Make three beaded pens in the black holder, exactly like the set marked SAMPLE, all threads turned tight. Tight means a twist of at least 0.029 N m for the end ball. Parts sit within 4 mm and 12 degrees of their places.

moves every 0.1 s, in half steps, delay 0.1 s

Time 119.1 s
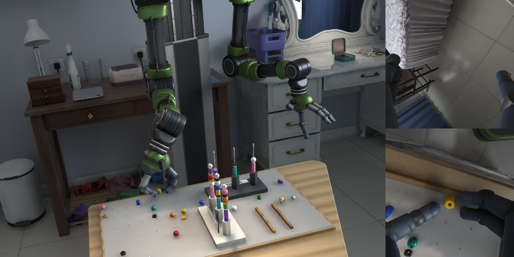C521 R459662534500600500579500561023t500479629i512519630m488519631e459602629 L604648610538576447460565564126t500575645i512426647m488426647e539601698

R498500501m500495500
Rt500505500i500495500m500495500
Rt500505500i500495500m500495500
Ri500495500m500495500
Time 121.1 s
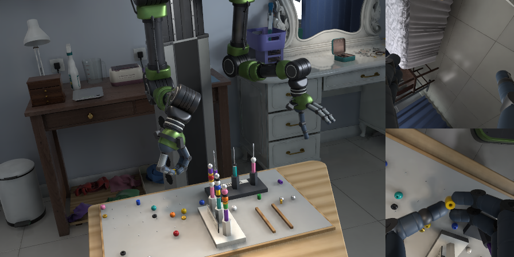C521 R477641532499600499566501575002t500489629i512511631m488506629e459603623 L604648610538576447460565564126t500575645i512426647m488426647e539601698

R619396493501458497500
R623406492501458497500
R630420493502460499500
R637446491502464499500
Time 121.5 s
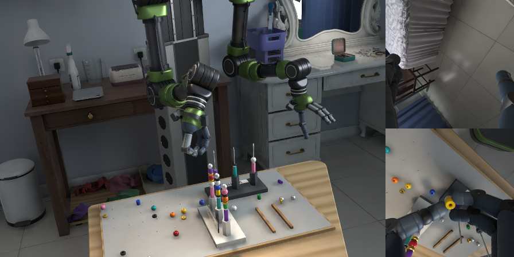C521 R495625530500600500548500587002t500489629i512511631m488506629e464603612 L604648610538576447460565564126t500575645i512426647m488426647e539601698

R637468491500468500500
R620486492499474498500
R596494494499480498500
R561498497
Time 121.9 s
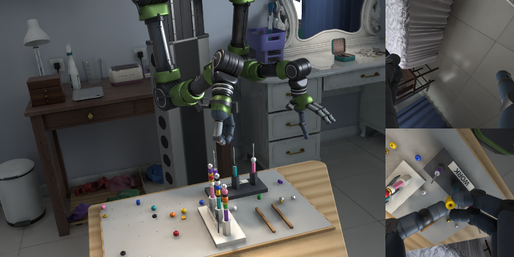C521 R514620528499600500535500594002t500489629i512511631m488506629e471602605 L604648610538576447460565564126t500575645i512426647m488426647e539601698

hold
hold
hold
hold
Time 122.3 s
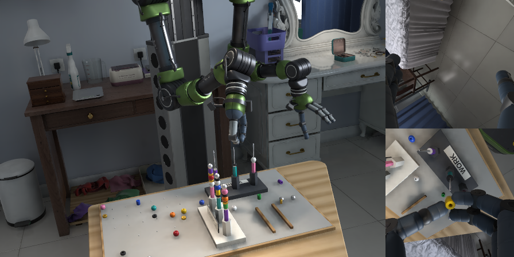C521 R521620527500600500530500595002t500489629i512511631m488506629e474601602 L604648610538576447460565564126t500575645i512426647m488426647e539601698

R493508504
R488516507
R488524507
R490526506
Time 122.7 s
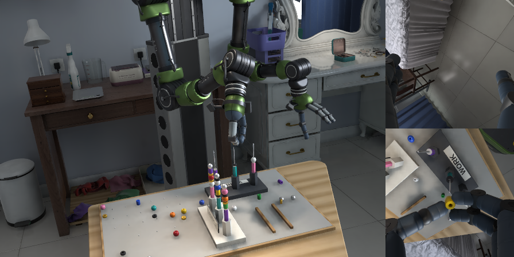C521 R520622528500600500530500595002t500489629i512511631m488506629e473601604 L604648610538576447460565564126t500575645i512426647m488426647e539601698

R494534501
R496540500
R497550499
R498558501t500503499i500494497
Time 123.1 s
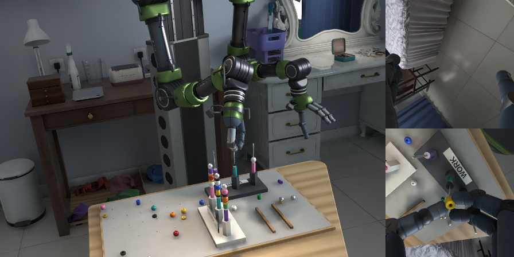C521 R520628528500600500530500595002t500489629i512511631m488506629e471602606 L604648610538576447460565564126t500575645i512426647m488426647e539601698

R498556501
R498548501
R498532501
hold
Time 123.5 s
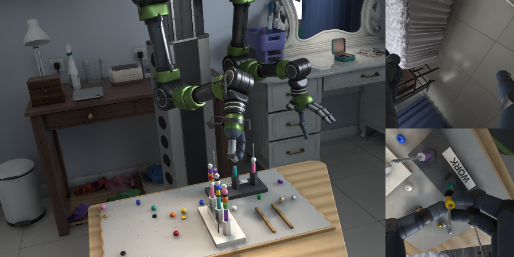C521 R520636528500600500530500595002t500489629i512511631m488506629e470602607 L604648610538576447460565564126t500575645i512426647m488426647e539601698

hold
hold
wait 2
Rt500501499i500497498
Rt500500499i500499500
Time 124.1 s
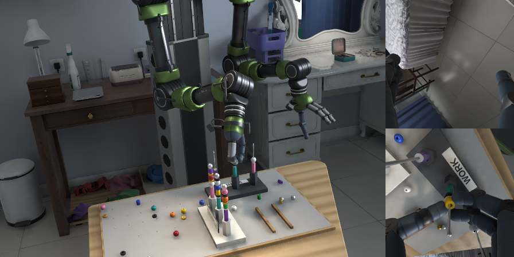C521 R520637528500600500530500595002t500489629i512511631m488506629e469602608 L604648610538576447460565564126t500575645i512426647m488426647e539601698

Rt500498500i500502500m500502500
Rt500497500i500503500m500503500
Rt500496500i500504499m500505500
Rt500492500i500507499m500510500
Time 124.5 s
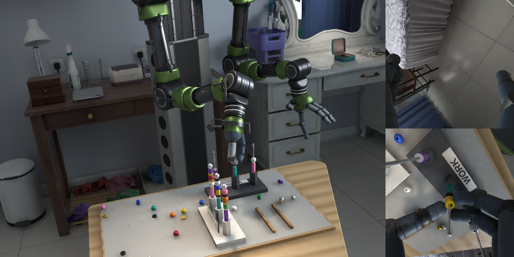C521 R520637528500600500530500595006t500487629i512513631m488508629e469602608 L604648610538576447460565564126t500575645i512426647m488426647e539601698

Rm500510501
hold
Rm500504501
Rm500502501
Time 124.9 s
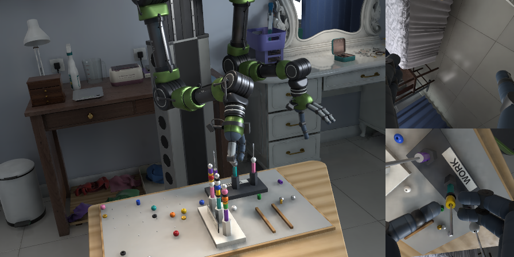C521 R520637528500600500530500595021t500480629i512519631m488517630e469602608 L604648610538576447460565564126t500575645i512426647m488426647e539601698

R498486501
R498462501
R494432497500498500500m500501500
R484404493500496500500
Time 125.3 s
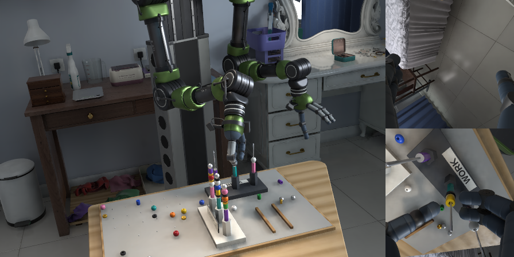C521 R519634528500600500530500595022t500479629i512519631m488519630e470602607 L604648610538576447460565564126t500575645i512426647m488426647e539601698

R458404481500494500500
R423428464500490500500
R390460451500488500500
R371484444500484500500
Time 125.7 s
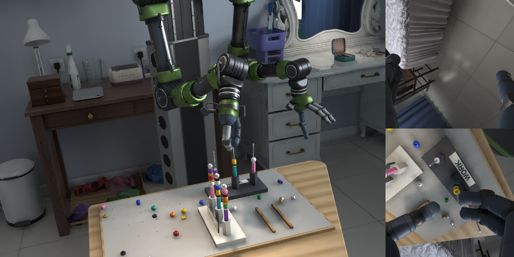C521 R513621524500600500526500596023t500479629i512519631m488519630e470602604 L604648610538576447460565564126t500575645i512426647m488426647e539601698

R374510444500484500500
R392542450500482500500
R420580463500482500500
R454612481498482501500
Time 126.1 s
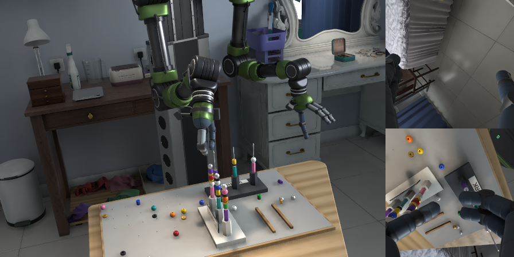C521 R494624516501600501518499598023t500479629i512519631m488520630e466602606 L604648610538576447460565564126t500575645i512426647m488426647e539601698

R477632493498484501500
R493638500498486501500
R498628504498488501500
R500606504
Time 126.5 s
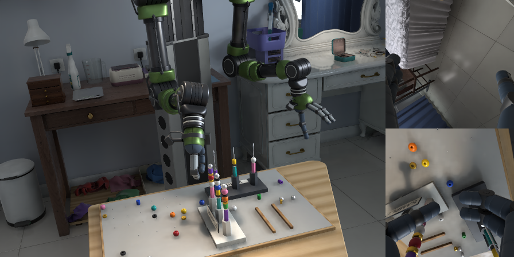C521 R490643514500600501509499600023t500479629i512520631m488520630e463603611 L604648610538576447460565564126t500575645i512426647m488426647e539601698

R500574504
R499542503499498498500
hold
hold
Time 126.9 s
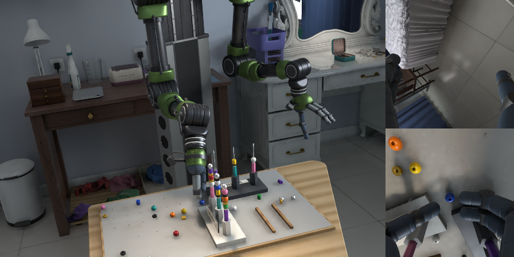C521 R490655514500600501506499600023t500479629i512520631m488520630e463603613 L604648610538576447460565564126t500575645i512426647m488426647e539601698

hold
hold
R498516501498500501500
R498532501
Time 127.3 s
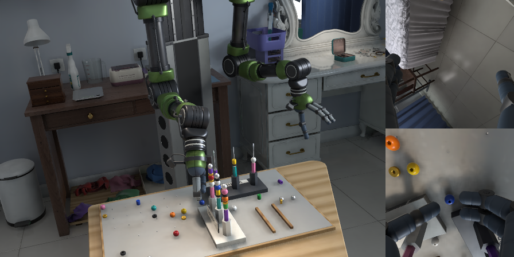C521 R490656514500600500506500600023t500479629i512520631m488520630e463603613 L604648610538576447460565564126t500575645i512426647m488426647e539601698

R498540501
R498536501
R498524501
hold
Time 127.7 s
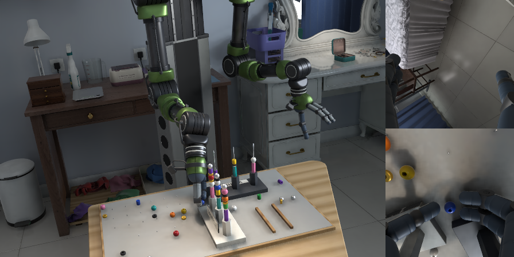C521 R490661514500600500506500600023t500480629i512520631m488520630e462603613 L604648610538576447460565564126t500575645i512426647m488426647e539601698

hold
Rt500499501
hold
Rt500499502
Rt500503501i500496500m500496500
Rt500504501i500495500m500495500
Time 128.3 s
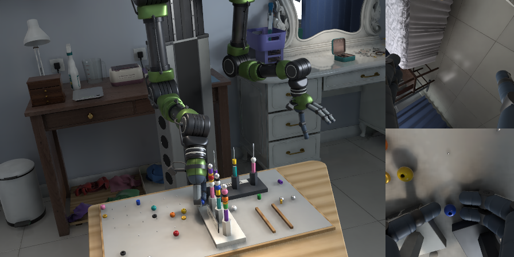C521 R490662514500600499506501600022t500481629i512519631m488519630e462603613 L604648610538576447460565564126t500575645i512426647m488426647e539601698

Rt500504500i500495500
Rt500505500i500495500m500495500
Rt500505500i500495500m500495500
Ri500495500m500495500
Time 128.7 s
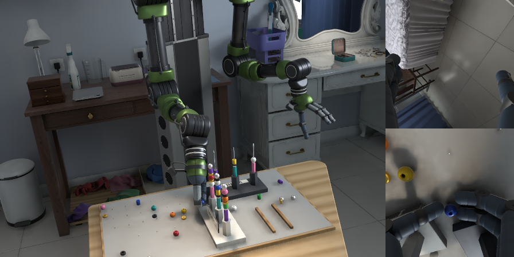C521 R490662514500600500506500600011t500485629i512514631m488514631e462603613 L604648610538576447460565564126t500575645i512426647m488426647e539601698

Rt500499500i500495500m500501500
Ri500495500m500501499
Ri500495500
Rt500501500i500500499m500498500
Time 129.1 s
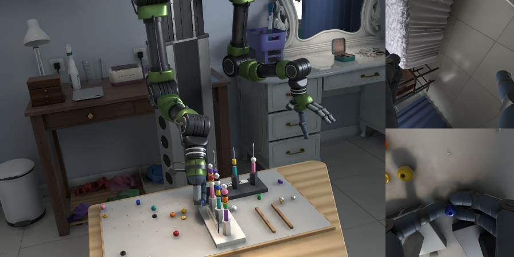C521 R490662514500600500506500600008t500486629i512508631m488514631e462603613 L604648610538576447460565564126t500575645i512426647m488426647e539601698

Rt500503499i500500499m500497499
Rt500505498i500499498m500496498
R498498501
R498482501
